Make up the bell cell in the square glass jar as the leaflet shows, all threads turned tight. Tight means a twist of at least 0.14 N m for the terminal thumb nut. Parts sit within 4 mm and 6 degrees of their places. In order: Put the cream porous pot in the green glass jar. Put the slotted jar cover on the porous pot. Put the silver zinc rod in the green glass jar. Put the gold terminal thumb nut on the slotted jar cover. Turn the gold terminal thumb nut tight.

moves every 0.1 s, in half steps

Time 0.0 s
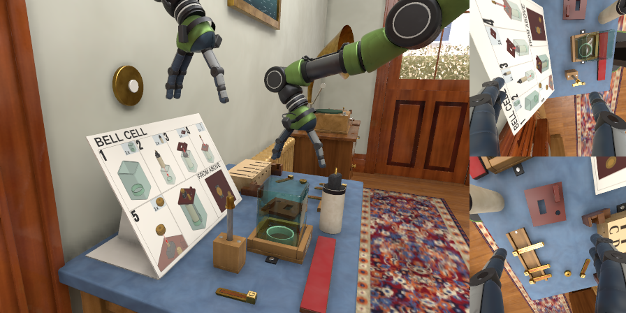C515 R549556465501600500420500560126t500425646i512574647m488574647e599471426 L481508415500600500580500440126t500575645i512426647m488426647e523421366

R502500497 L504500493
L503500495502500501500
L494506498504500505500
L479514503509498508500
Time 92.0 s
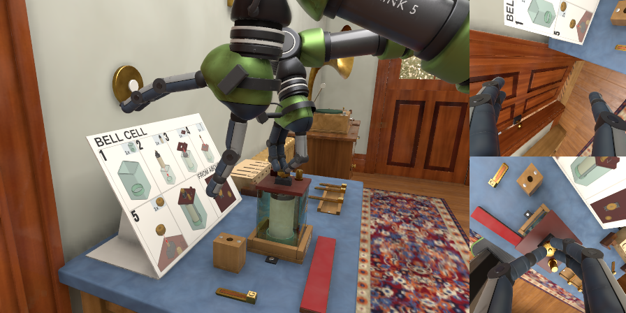C515 R529545404492599514455484588006t500490640i512512646m488516647e609467406 L483520344431571516569571484126t500575645i512426647m488426647e589495319

R504512505503510499500
R504512505502516501500
R505512503502516501500
R505512503500512500500
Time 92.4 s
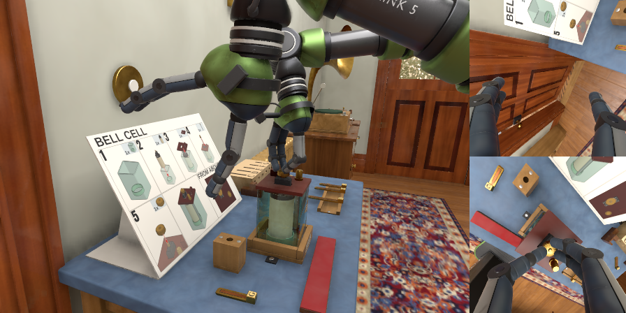C515 R528545404494599516462483591006t500490640i512512646m488516647e609468406 L483520344431571516569571484126t500575645i512426647m488426647e589495319

hold
hold
hold
R507510504502500501500t500517492i500484491m500479490
R507510504502498501500t500501500i500499497m500495496
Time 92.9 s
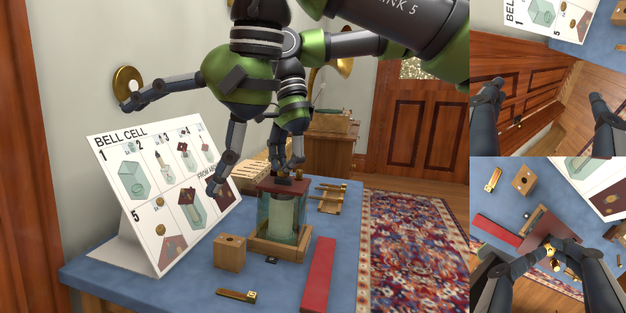C515 R528545404494599515464484592006t500490640i512512646m488516647e609468406 L483520344431571516569571484126t500575645i512426647m488426647e589495319

Rt500480505i500517501m500513500
R505510503502496501500t500472505i500523501m500519500
Rt500468505i500525502m500521501
R509510501501496498500t500468504i500514500m500513500
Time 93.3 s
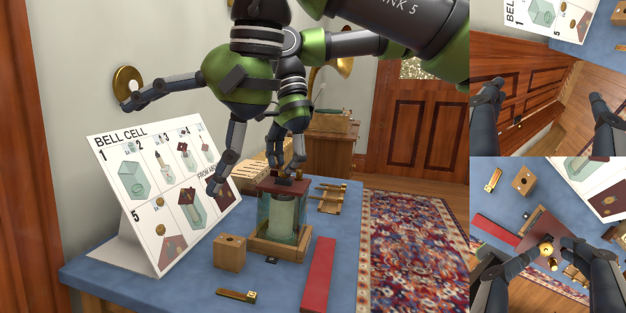C515 R529545404494599515463483591042t500472644i512531647m488531646e610468406 L483520345431571516569571484126t500575645i512426647m488426647e590495319

R504492501500500500500t500485501m500505500
R501464498500504500500t500499500i500501500
R503438499t500506500
R503416499
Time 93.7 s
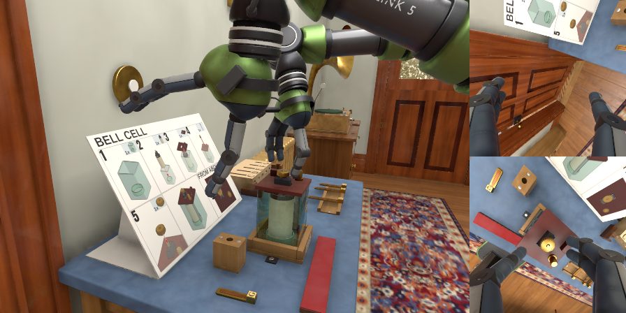C515 R528540404494599516464483592060t500459645i512537646m488536646e611470406 L483520345431571516569571484126t500575645i512426647m488426647e590495319

R502406501501502503500
R499408502501500506500
R499426502501500506500t500501500
R500450500499500504500
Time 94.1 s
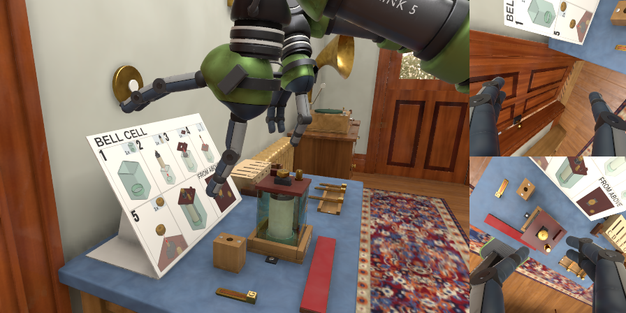C515 R528524404491598516465482592057t500462645i512536647m488536646e613472406 L483520344431571516569571484126t500575645i512426647m488426647e590495319

R503474499
hold
hold
hold
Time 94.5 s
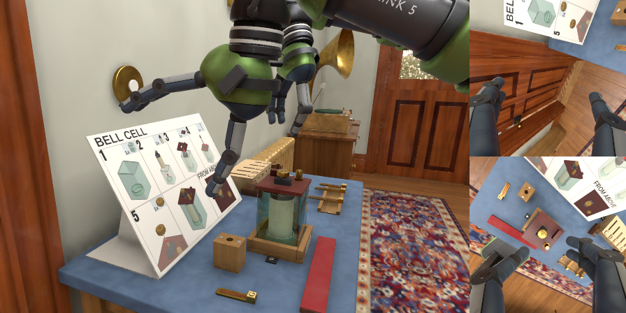C515 R528521404491598516465482592056t500463645i512536647m488536646e613472406 L483520344431571516569571484126t500575645i512426647m488426647e590495319

hold
hold
hold
hold
